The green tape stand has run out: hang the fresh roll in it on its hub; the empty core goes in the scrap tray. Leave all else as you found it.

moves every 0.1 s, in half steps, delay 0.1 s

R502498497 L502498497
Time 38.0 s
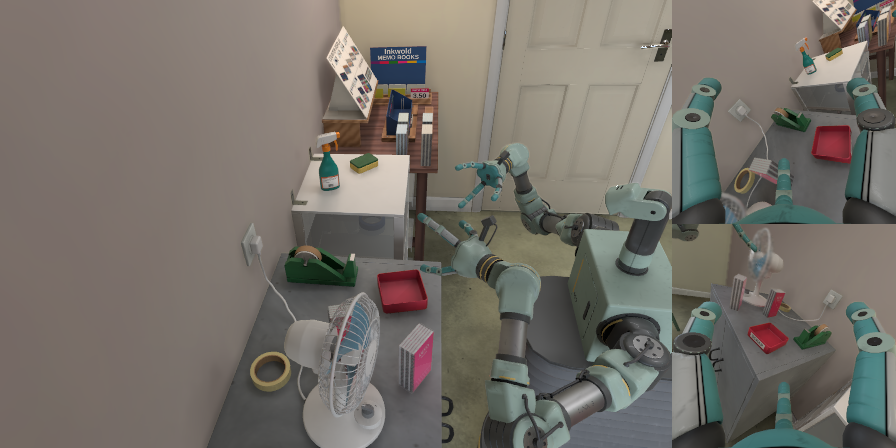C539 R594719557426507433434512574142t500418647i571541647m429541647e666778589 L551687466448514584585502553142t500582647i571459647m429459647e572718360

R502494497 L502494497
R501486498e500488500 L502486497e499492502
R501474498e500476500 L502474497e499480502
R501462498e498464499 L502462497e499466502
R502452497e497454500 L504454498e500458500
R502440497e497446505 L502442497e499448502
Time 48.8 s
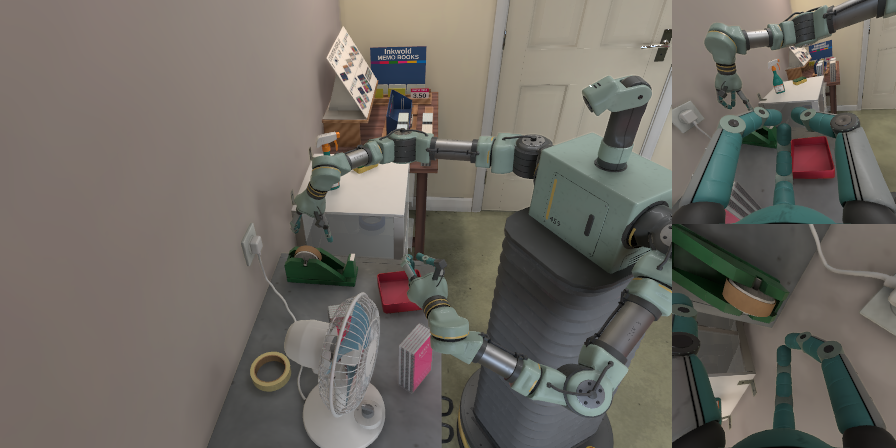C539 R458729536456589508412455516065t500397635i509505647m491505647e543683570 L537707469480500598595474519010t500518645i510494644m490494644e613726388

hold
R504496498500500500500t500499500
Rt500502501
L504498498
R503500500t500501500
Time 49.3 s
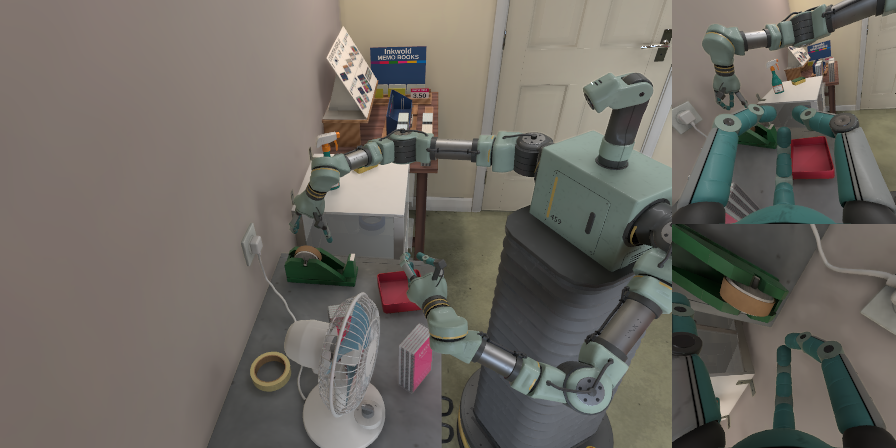C539 R458729536455589508412455515066t500396635i509505647m491505647e543683570 L537707469481500598595474518022t500519646i516491646m484491646e613725388

R500514500t500498499
R496536499e496508485
R488562499e491514474
R484578501t500501501e490524469
R484578501
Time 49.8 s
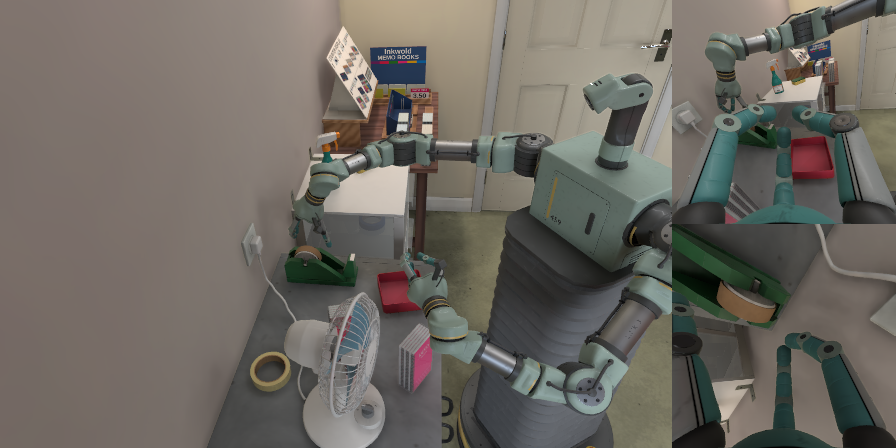C539 R456735536455589508412455515067t500395634i509505647m491505647e543684569 L537707469481500598595474519022t500519646i516491646m484491646e613725388

R487570501
R492552501
R497536500
R500524500
R500518500
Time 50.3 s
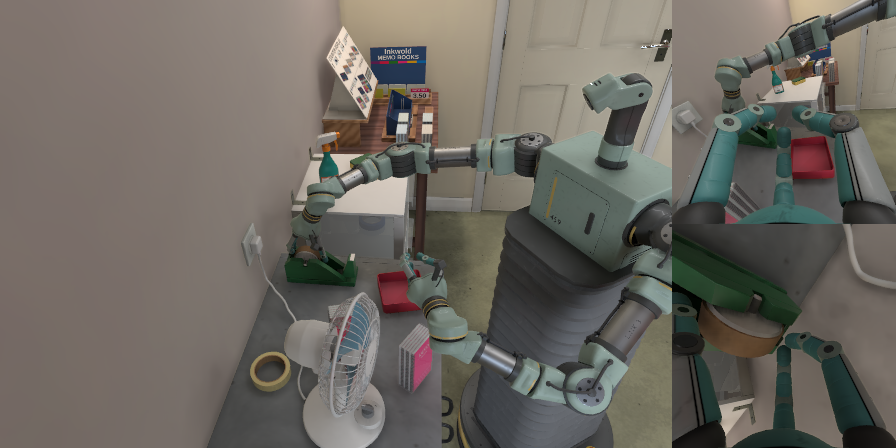C539 R453750536456589508412455516066t500396635i509505647m491505647e542691564 L537707469481500598595474519022t500519646i516491646m484491646e613725388

R500510500
Rt500499499
Rt500498498
Rt500497497
Rt500495495
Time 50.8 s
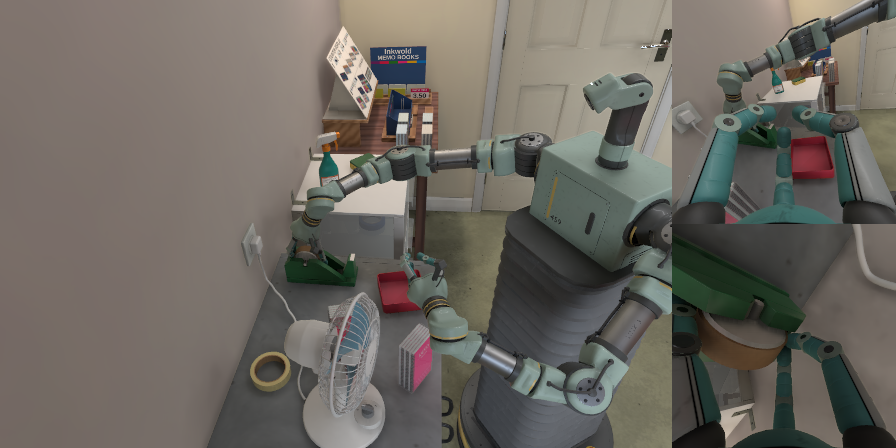C539 R452753536455589508412455515067t500395634i508505647m492505647e542692563 L537707469481500598595474519022t500519646i516491646m484491646e613725388

Rt500499499
Rt500501501
Rt500519512
Rt500519512
Rt500520511
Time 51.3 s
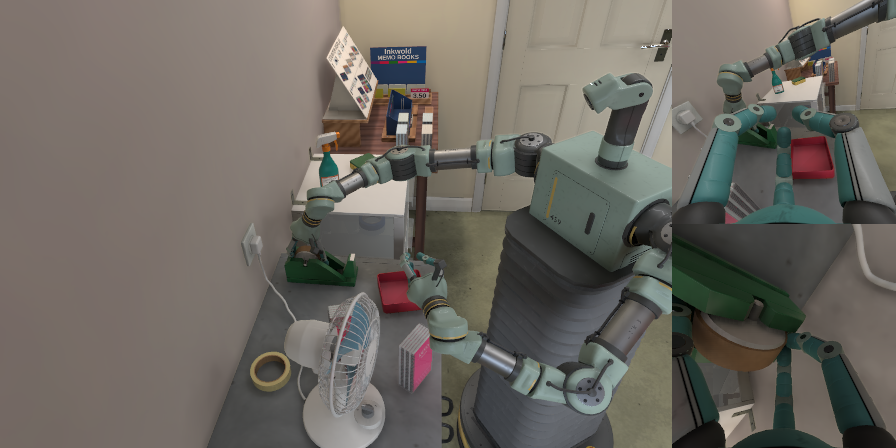C539 R452754536455589508412455515066t500397635i508505647m492505647e542692563 L537707469481500598595474519022t500519646i516491646m484491646e613725388

Rt500520510i500498500m500497500
Rt500520509i500495499m500495499
Rt500521509i501492499m501492498
Rt500521508i500490497m501489496
Rt500520508i499489497m503489496
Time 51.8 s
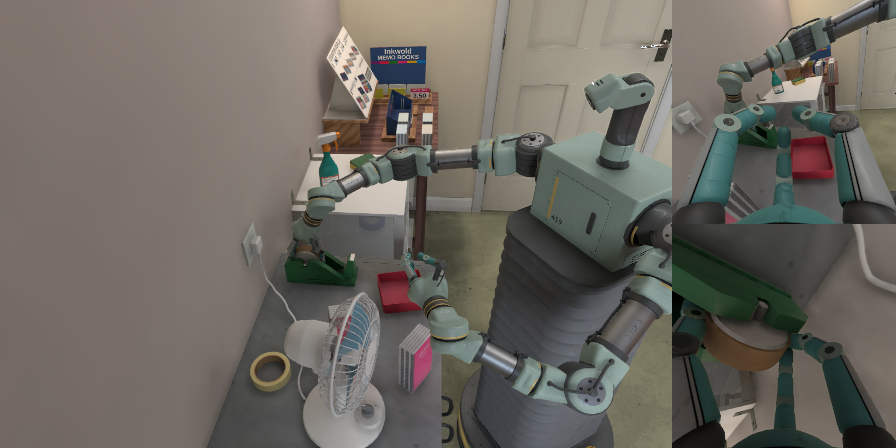C539 R453753536456590508412455516062t500407641i509508648m491508648e542692563 L538707469481500598595474519022t500519646i516491646m484491646e613725388

Rt500516507i498489496m503488495
hold
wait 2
R499484502498500503500
R499470502
R499452502
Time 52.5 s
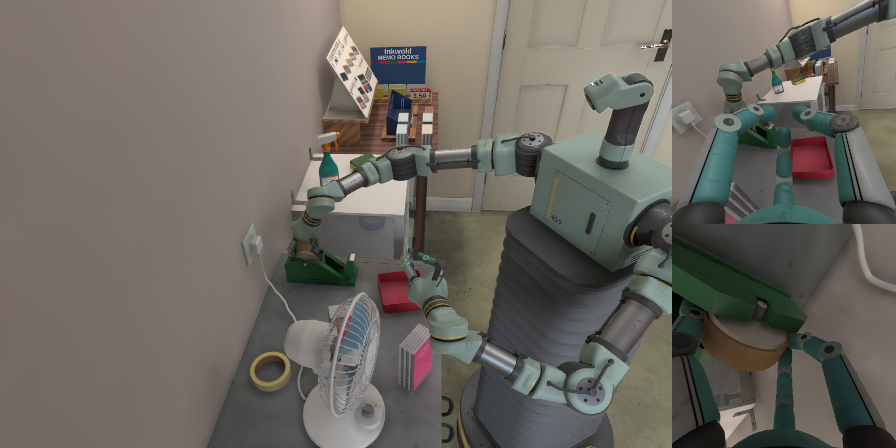C539 R453753536456590507412455516060t500406640i509506647m491506647e542692563 L537707469481500598595474519022t500519646i516491646m484491646e613725388

R499438502499500502500
R503420500
R510402497
R519396487e496440502 L506496499
R533402474500498500500
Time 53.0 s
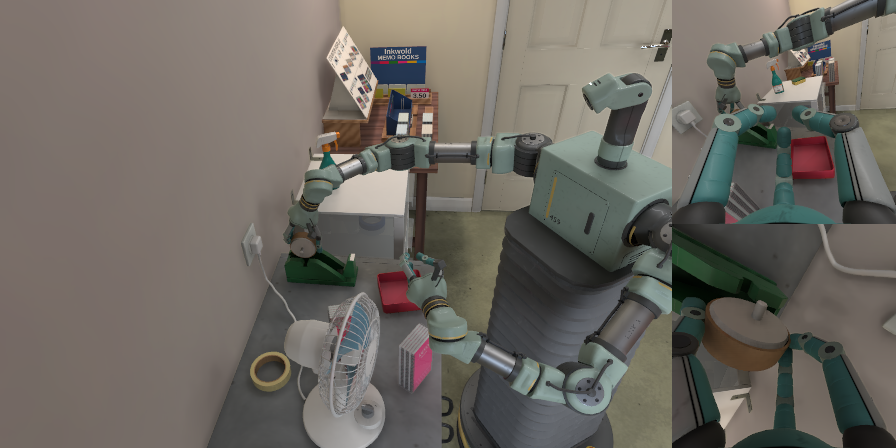C539 R452737536455589507412455517061t500407641i509507647m491507647e542685565 L537707469481500598595474519022t500519646i516491646m484491646e613725388

R551414456500496500500
R566422439498494499500 L503498500
R579434426500492497500
R587442419500492497500
R591450417501490498500
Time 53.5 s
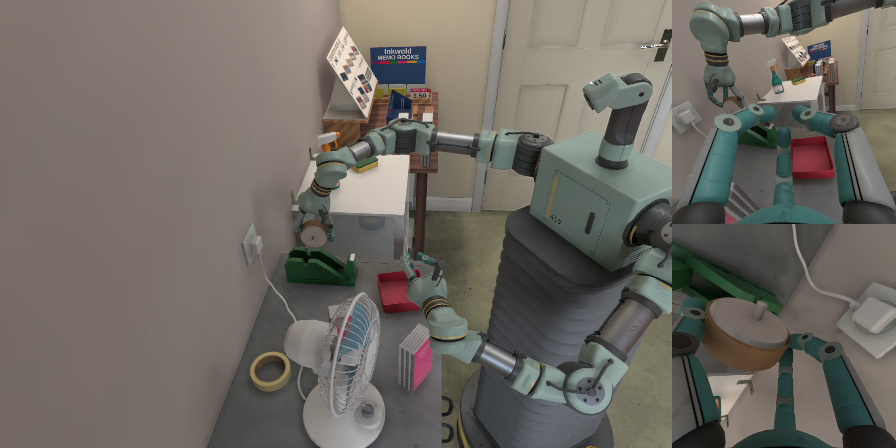C539 R465719524456589504411455513062t500407641i509508647m491508647e543673569 L537707469481500598595474519022t500519646i516491646m484491646e613725388

R592452416500490497500 L503496500500498500500
R592454416501490496500
R594456417501490496500
R594456420500490497500
R596458421500488497500
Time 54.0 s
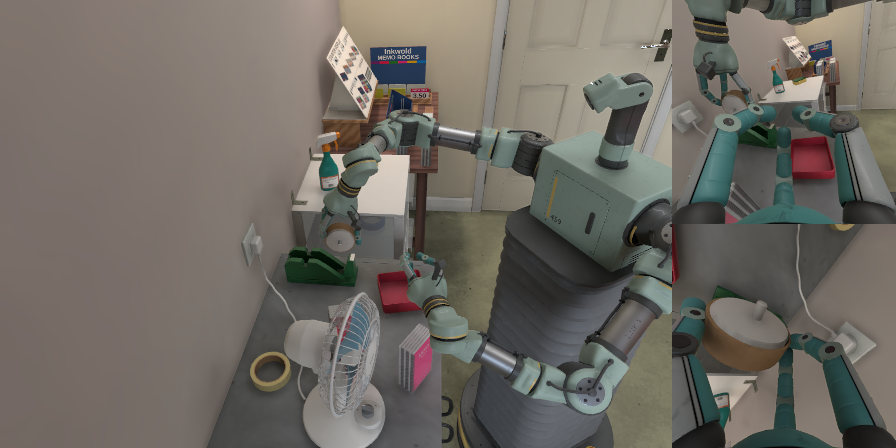C539 R485710505457590501410457506062t500407641i509508647m491508647e543666567 L537707469480500598595474519022t500519646i516491646m484491646e613725388

R598460428501488496500
R599466433501486496500e493478461
R597474446501484496500e495488472
R594484461499482494500
R592492475500478493500
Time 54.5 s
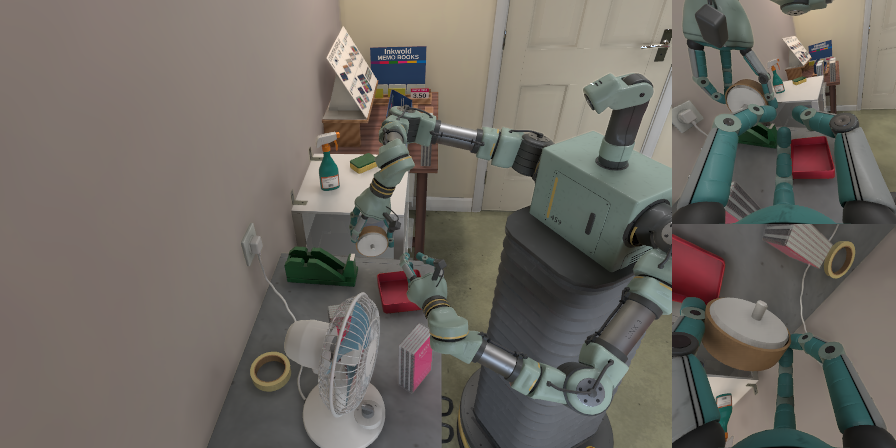C539 R506703490459591497409459496062t500407641i509508647m491508647e542659561 L537707469480500598595474519022t500519646i516491646m484491646e613725388

R589496482500478493500
R576496486501482496500
R559492483500488497500 L504498501
R534492487
R516496492501496498500
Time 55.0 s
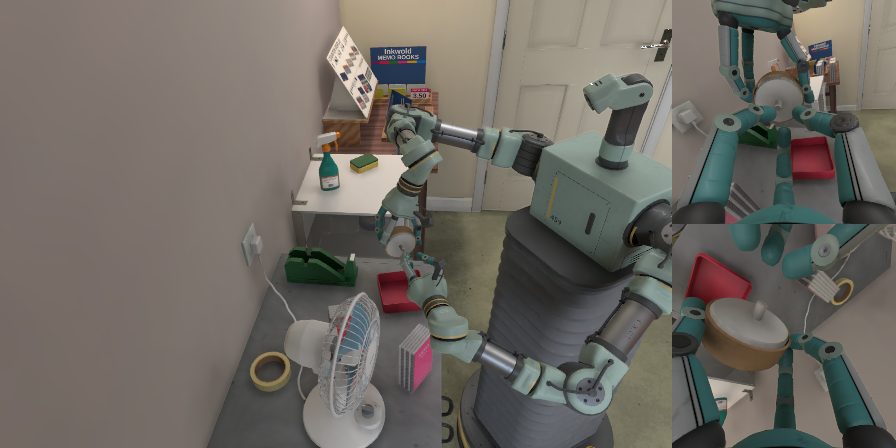C539 R523702485463593492409462484062t500407641i509508647m491508647e542658560 L537707469480500598595474519022t500519646i516491646m484491646e613725388

hold
R503498500
hold
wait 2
L506496499
L508494499
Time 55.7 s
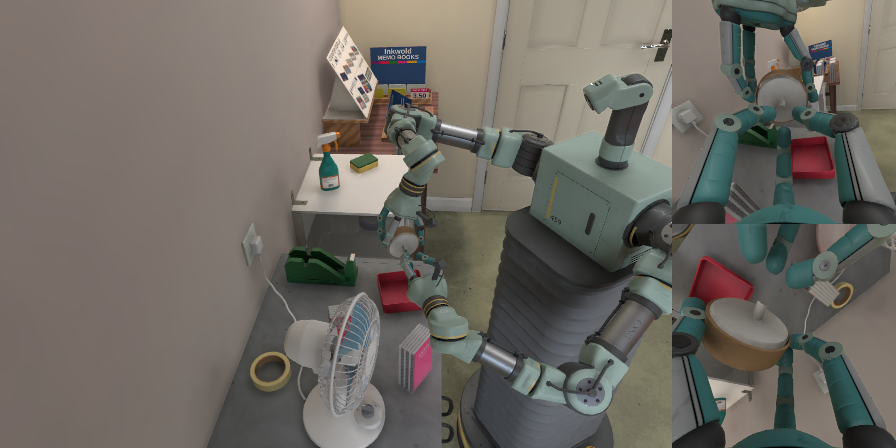C539 R524702485464593492409463482062t500407641i509508647m491508647e542657559 L537707469480500598595474519022t500519646i516491646m484491646e613725388

hold
hold
hold
L495498521498498499500
L487498540
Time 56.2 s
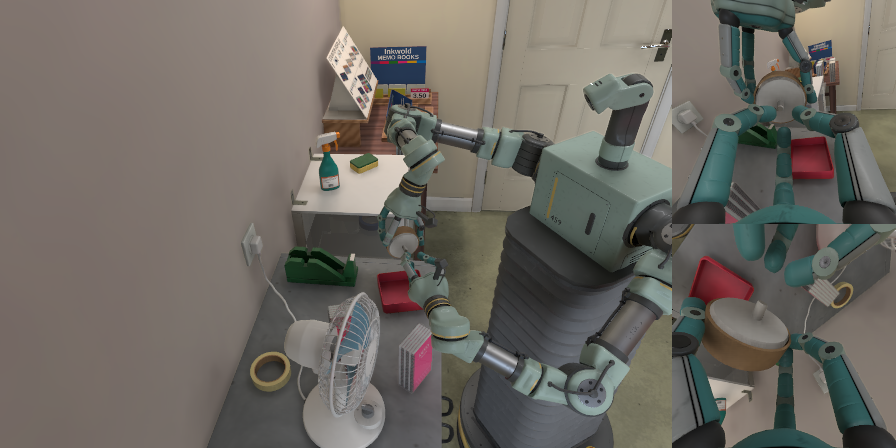C539 R524702485464593492409463482062t500407641i509508647m491508647e542657559 L538707469480500598595474519022t500519646i516491646m484491646e614725388

L486498551498498499500
L487498545
L494498535
L497498528
hold
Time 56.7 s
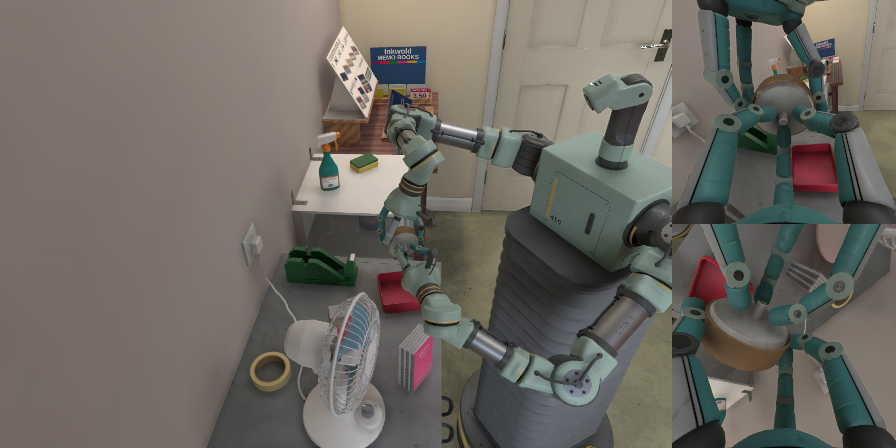C539 R523702485464593492409463482062t500407641i509508647m491508647e542657559 L534707479479501598594473521022t500519646i516491646m484491646e610725393

hold
L503496500
hold
hold
Lt500495500i496502500m504502500
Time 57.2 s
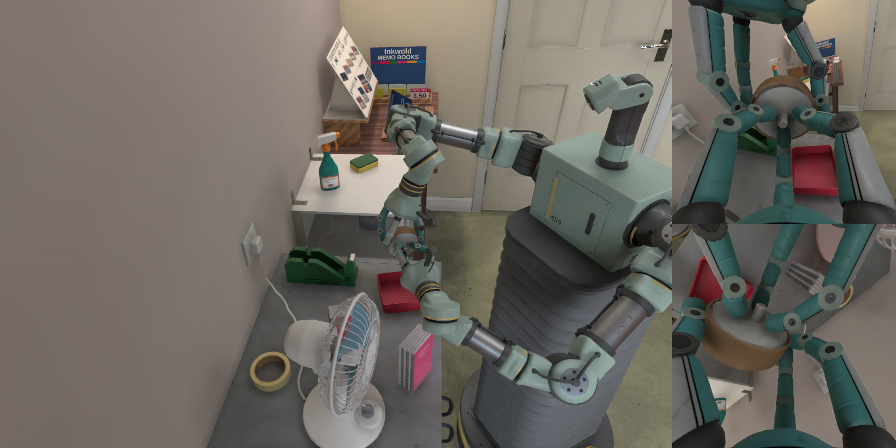C539 R524702485464593492409463482062t500407641i509508647m491508647e542657559 L534707480479501598594474521022t500519646i516491646m484491646e609725394

L504496498499500502500
Lt500495500i496502500m504502500
Lt500495500i496503500m504502500
Lt500495500i496503500m504502500
Lt500495500i496503500m504503500
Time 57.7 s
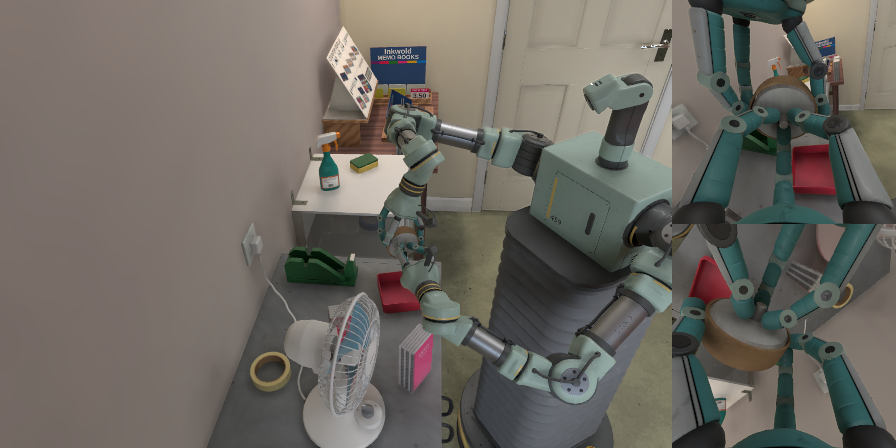C539 R524702485464593492409463482062t500407641i509508647m491508647e542657559 L534707480479502598594474521010t500512647i511493647m488493647e609725394

Lt500499499i499501499m501501499
Lt500497498i495503497m505503497
L505498496t500493496i490505494m509505494
R503496500 L506496492t500491495i489506493m511506493
L507496483t500492496
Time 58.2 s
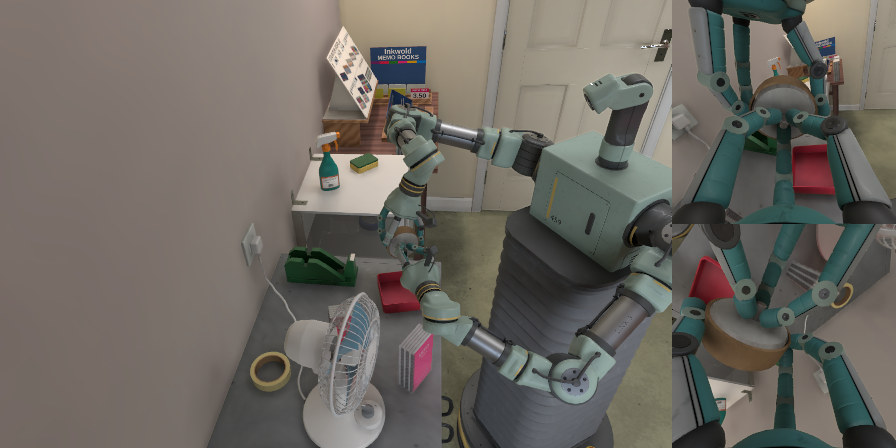C539 R524702485464593492409463482062t500407641i509508647m491508647e542657559 L534707480479502598594474521006t500511646i510494646m490494646e609725394

R503496502 L509496477i490506494m510506494
L510496473
R503498502 L512496469
R503498502 L512496467
R502498504 L512498462
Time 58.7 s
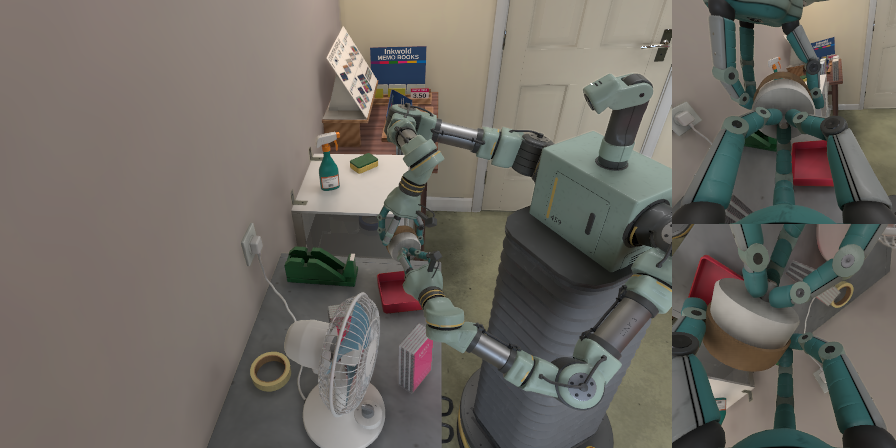C539 R523702485464593492409463482061t500408641i509507647m491508647e542657559 L535707474479502598594474521006t500510646i510495646m490494646e611725391

R502496504 L512496459
R501498506498502499500 L513496458
R503510510494506498500 L514496470500498500500
R503524517487514493500 L517500483500494500500
R503538527483522490500 L518504496500492500500
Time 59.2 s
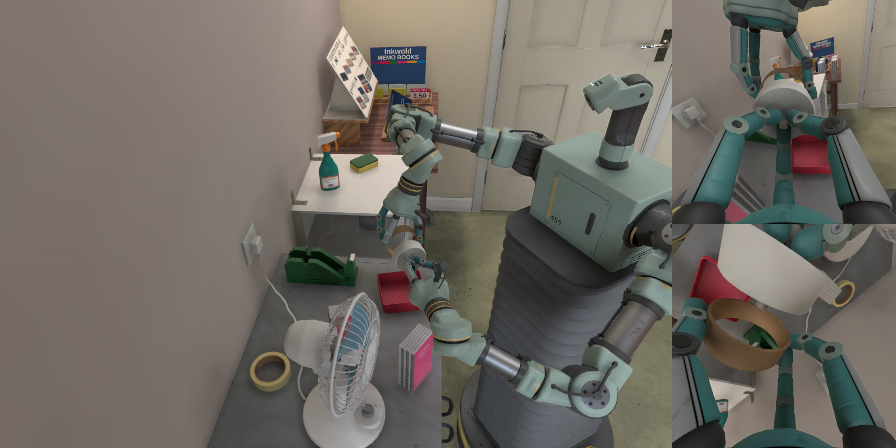C539 R523703487464593491408463485061t500408641i509507647m491508647e542658561 L538707466478502598594474522006t500510646i510495646m490494646e614725386

R503546534478528487500 L520506497500490500500
R502554538473530486500 L521506495500488500500
R502560538472530485500 L525506493502486501500
R500566537472532485500 L529508491502484501500
R502574536472532485500 L531506490502484501500
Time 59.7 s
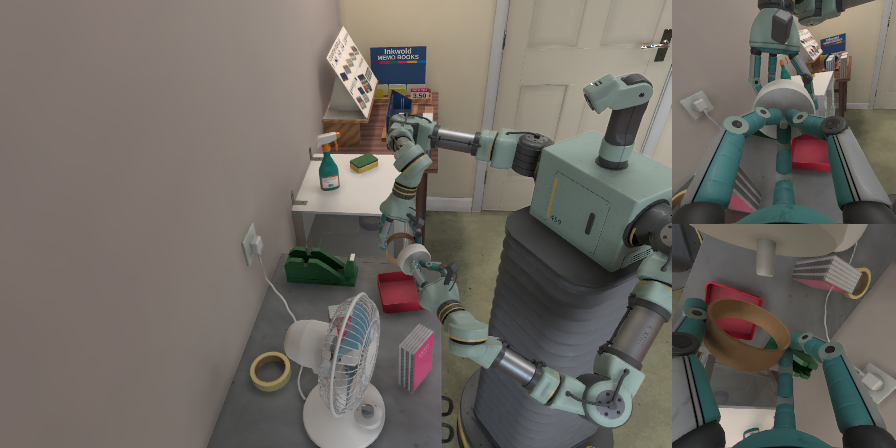C539 R523715494471594480404473512061t500408641i509507647m491508647e545671573 L541709465469501595592474530006t500510646i510495646m490494646e621728383

R503584537472532485500 L531506490500484500500
R503592537472530485500 L529506491502484501500
R503598537473530486500 L526506494502486501500
R502598536473530486500 L522506493502488501500
R502584531478526487500 L519502494500490500500
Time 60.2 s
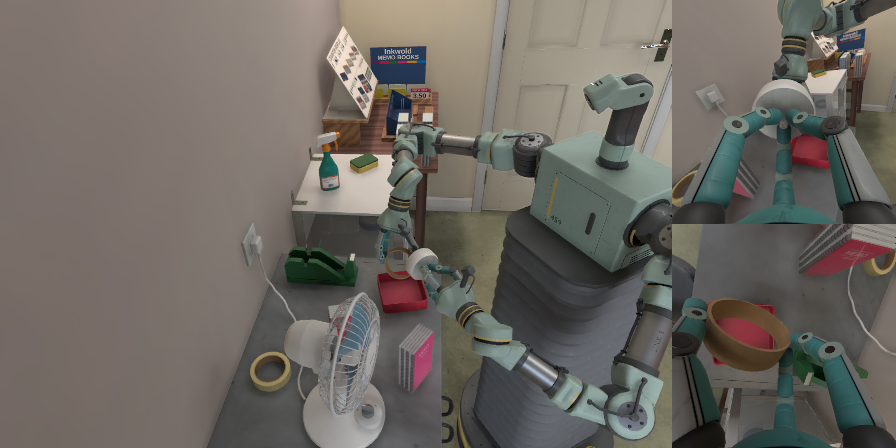C539 R523736502475591466409490540061t500408641i509507647m491508647e554687589 L547711463458500591587474541006t500510646i510495646m490494646e631732378

R503564524481520489500 L516502494
R502534514489512495500 L512500497500496500500
R504514505
hold
L503496500
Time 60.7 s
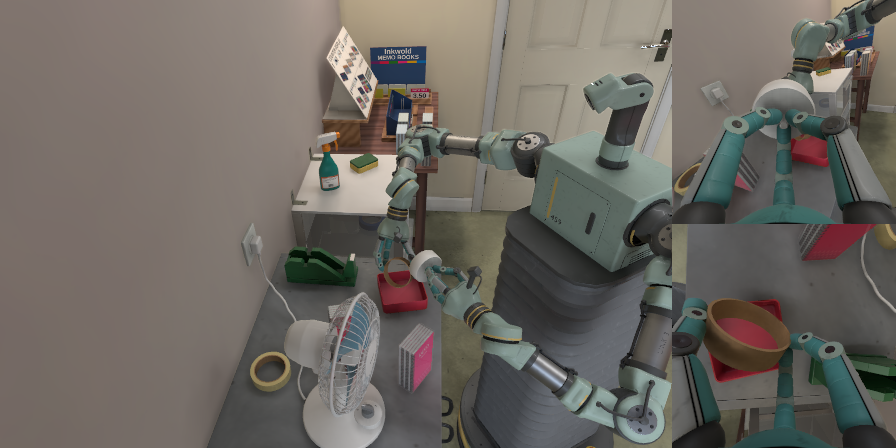C539 R523747506476588459414500551061t500408641i509507647m491508647e561694597 L549712462454501589586474545006t500510646i510495646m490494646e635733377

hold
R504500498i500497500
R502516497500498500500t500509505i500498500m502493498
R502538494500496500500t500509504
R499560494502494501500t500508504i499496499m502491497
R499572494502494501500
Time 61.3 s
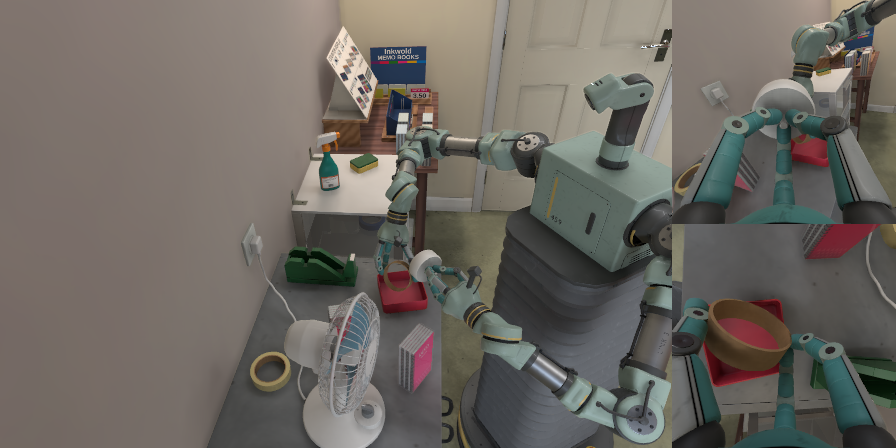C539 R523751506477588459413500549062t500409642i509509648m491509647e561695596 L549711462454501589586474545006t500510646i510495646m490494646e634733377

R500566497
R504550498
R504534498
R504524501501500498500
R505514506512500494500
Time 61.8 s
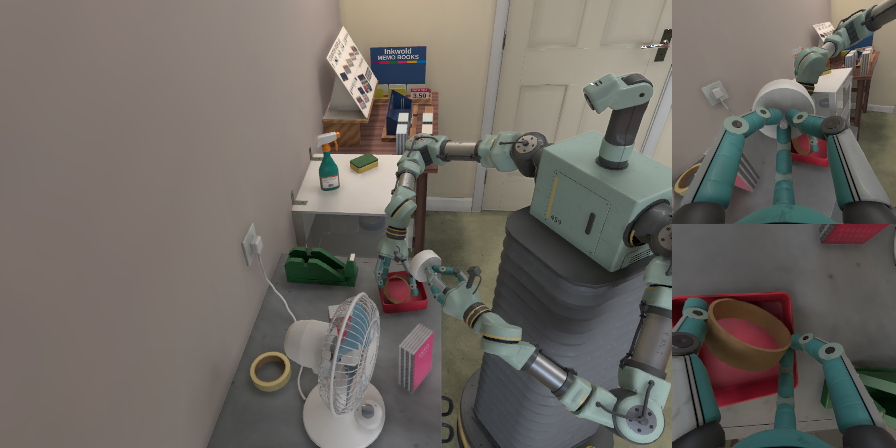C539 R523764505478588459412500548062t500408641i509509648m491509647e561701595 L549711462454501589586474545006t500510646i510495646m490494646e634733377

R509506511524500487500
R512502514532500483500
R511504515534500483500
R513506516536500481500
R513508516537500482500
